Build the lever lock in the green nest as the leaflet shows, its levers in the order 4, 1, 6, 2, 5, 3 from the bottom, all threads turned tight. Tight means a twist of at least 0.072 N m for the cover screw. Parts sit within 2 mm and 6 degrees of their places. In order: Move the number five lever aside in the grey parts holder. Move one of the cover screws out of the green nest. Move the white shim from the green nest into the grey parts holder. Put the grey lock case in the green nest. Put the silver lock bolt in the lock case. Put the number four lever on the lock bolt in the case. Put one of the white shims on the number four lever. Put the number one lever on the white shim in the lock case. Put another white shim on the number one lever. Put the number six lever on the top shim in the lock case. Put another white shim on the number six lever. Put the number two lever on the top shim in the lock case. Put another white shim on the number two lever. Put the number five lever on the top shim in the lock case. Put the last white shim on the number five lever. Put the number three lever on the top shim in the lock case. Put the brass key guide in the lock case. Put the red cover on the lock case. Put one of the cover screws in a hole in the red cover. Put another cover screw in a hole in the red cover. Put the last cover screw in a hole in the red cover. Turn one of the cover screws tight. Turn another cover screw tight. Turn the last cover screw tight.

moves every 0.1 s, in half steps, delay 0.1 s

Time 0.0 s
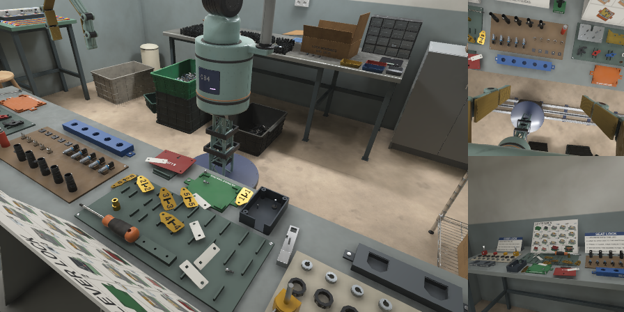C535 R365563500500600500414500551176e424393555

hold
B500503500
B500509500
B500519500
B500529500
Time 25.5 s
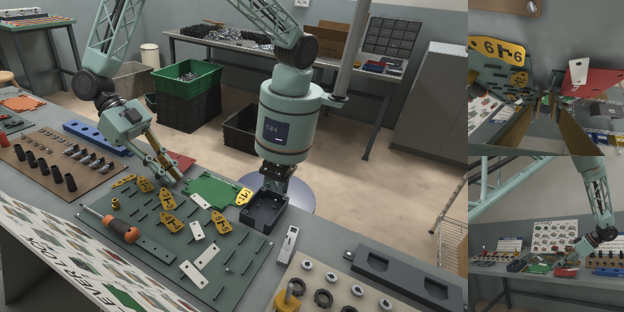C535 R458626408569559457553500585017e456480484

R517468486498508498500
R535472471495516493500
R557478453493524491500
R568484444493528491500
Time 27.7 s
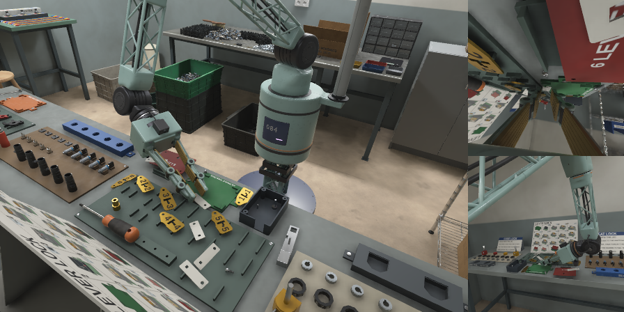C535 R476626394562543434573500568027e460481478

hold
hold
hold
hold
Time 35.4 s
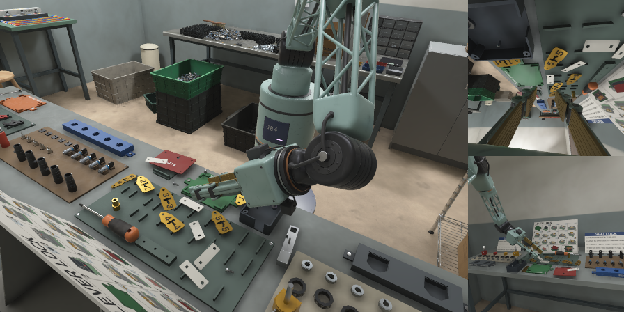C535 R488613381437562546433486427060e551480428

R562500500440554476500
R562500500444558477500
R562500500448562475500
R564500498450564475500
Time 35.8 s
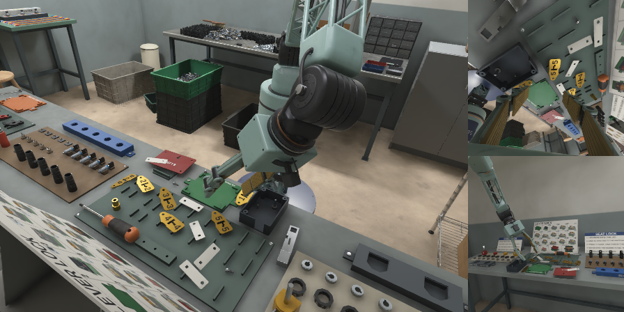C535 R503613381465589531408473473095e546460446

R562498500454566476500
R560498500460568476500
R556500499464566476500
R546504500472554479500
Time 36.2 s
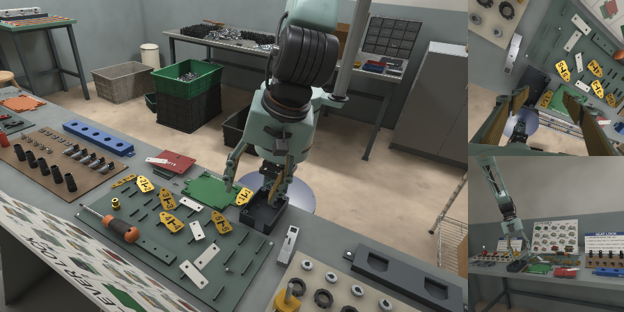C535 R516613381489599511405486527095e543449458

R536506501481540484500
R520516500491524489500
R510520501495512493500
R502524500
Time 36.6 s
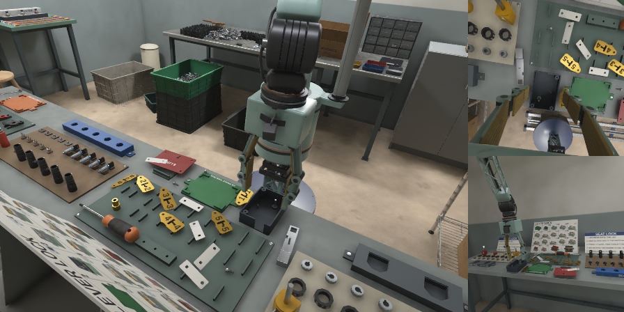C535 R523615381498600501414498552094e542446461

R502520500
R500514500
hold
hold
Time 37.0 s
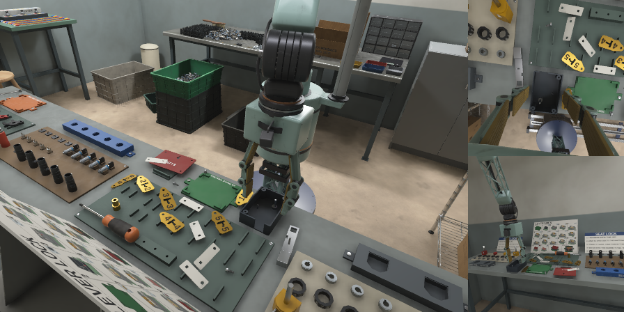C535 R523618381500600500415500553095e542448460

hold
hold
R502512500
R502524500500500498500
R500528500
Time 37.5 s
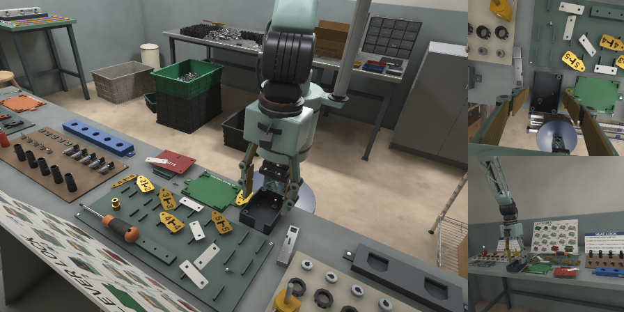C535 R523621381500600500415500552095e541449459

R500522500
R502512500
R500504500
hold
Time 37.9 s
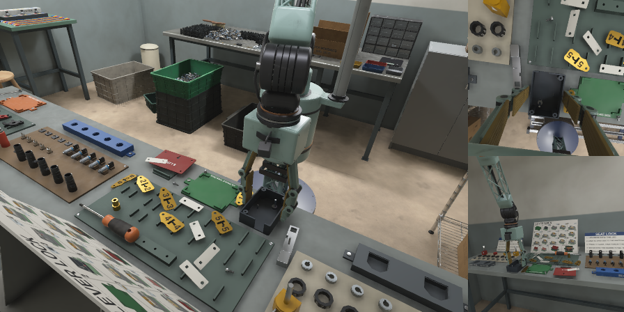C535 R523624381500600500415500552095e541450457

R500500500500500500482
hold
hold
hold
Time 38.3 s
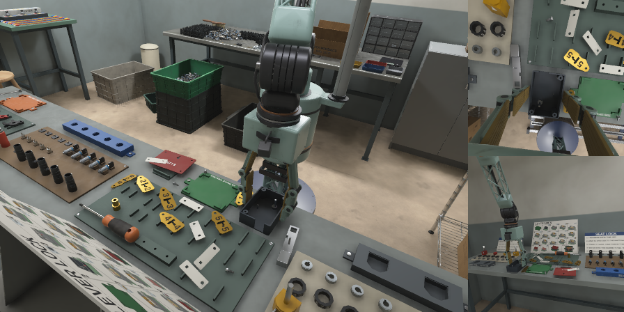C535 R523624381500600500415500552084e540450457

hold
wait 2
R500500500500500500490
hold
hold
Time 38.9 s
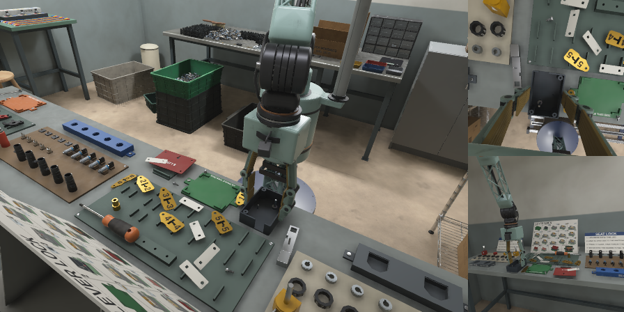C535 R523624381500600500415500552083e541450457

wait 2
R498484500
R496472502500504500500
R487466507500516500500
R475474514500532500500
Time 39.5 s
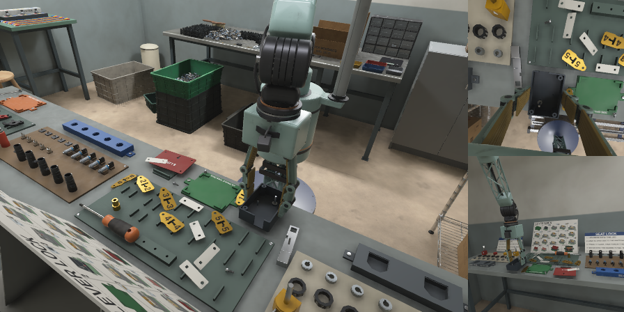C535 R522620382500600500416500555083e541449459

R460482522500550500500
R449490527500564500500
R443496531502570500500
R443498531502572500500
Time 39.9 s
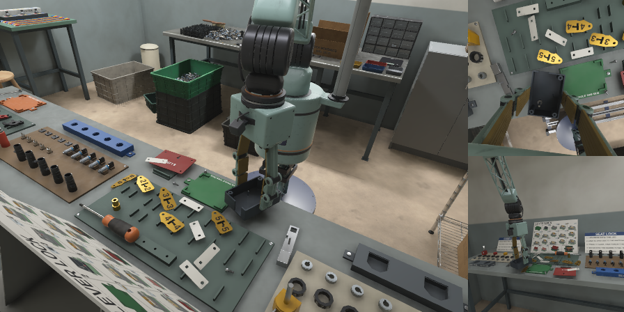C535 R512617387501600500451501587083e535446464

R443496531502570502500
R443496531502570502500
R445496531502572502500
R445496531502570500500
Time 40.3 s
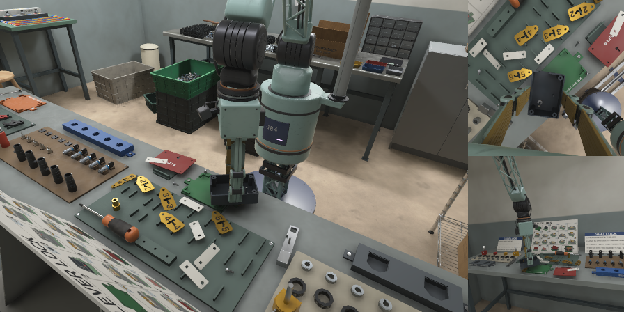C535 R499617394501600500504500600083e528445468

R447496527502566502500
R451498525502560502500
R464500519502546502500
R477504514500530502500
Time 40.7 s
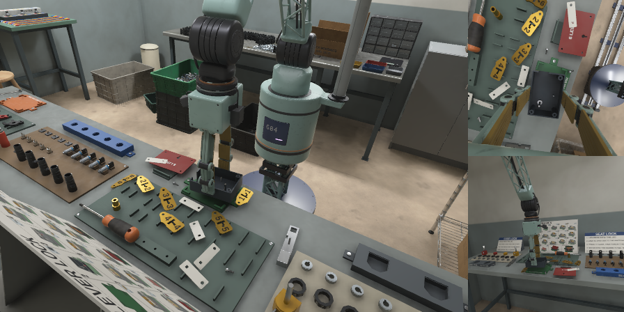C535 R489617399501600500546499589083e522445470

R489510507500514502500
R496514502500506502500
hold
hold
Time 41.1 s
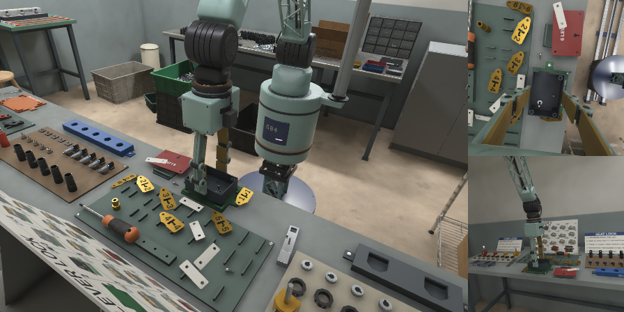C535 R487619400500600500553500585083e521445470

hold
hold
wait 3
R500504502
R500508502
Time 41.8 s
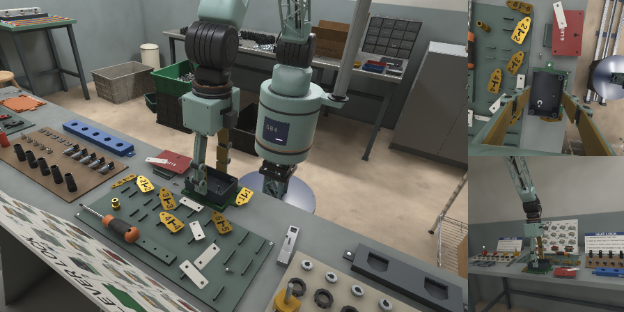C535 R488619400500600500552500585083e521446469

R500508502
R500506500
R500506500
R500510500
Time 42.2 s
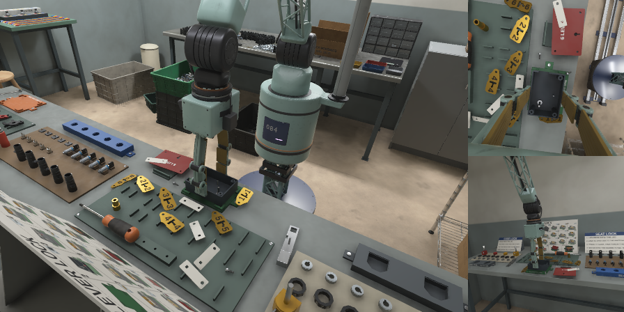C535 R487621400501600500552499585083e520447469

R500510500
R500510500496500502500
hold
hold
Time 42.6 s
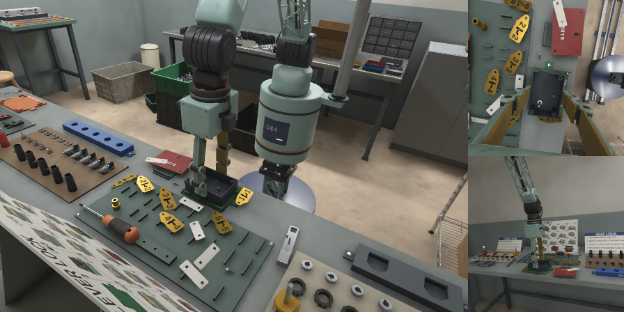C535 R487621400501600501552498585083e520447468

R500500500
R500494500
R502492502
hold
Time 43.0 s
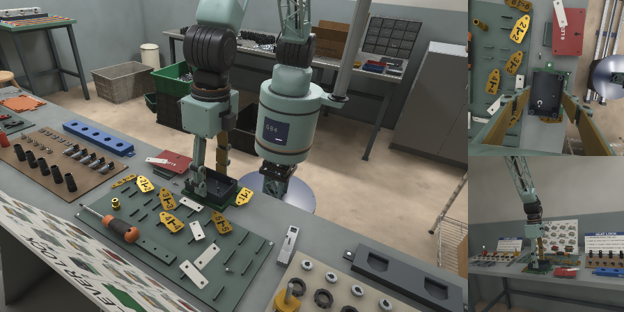C535 R487621400501600500553500585083e520446469

R500496500
hold
hold
hold
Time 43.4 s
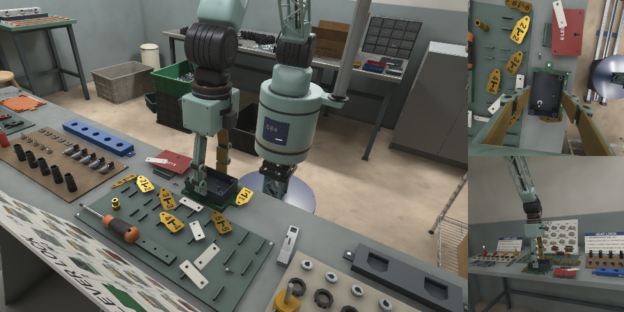C535 R488620400500600500552500585083e521446470

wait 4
R500500500
R500504500
R500506500
R500504500
R500506500
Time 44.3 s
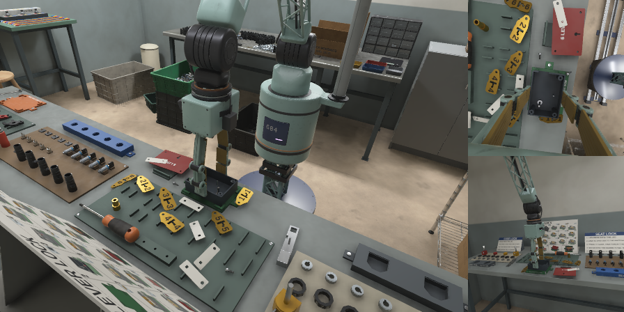C535 R487621400500600500552500585083e520447469

R500508500
R500508500
hold
hold
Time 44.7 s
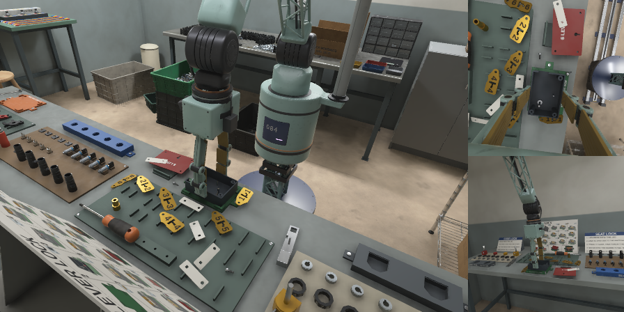C535 R488621400500600501552499585083e521447468

R500496502
R500488502
hold
R500492500
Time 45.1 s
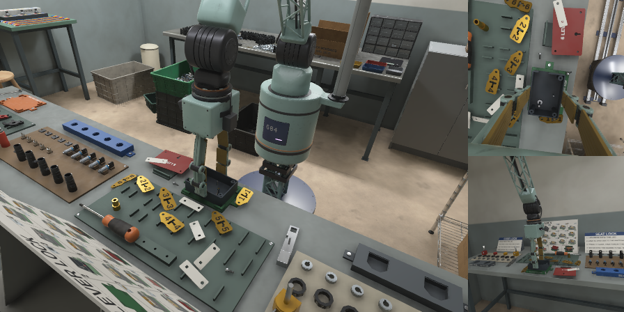C535 R487620400500600499553501585083e521446470

hold
hold
hold
hold
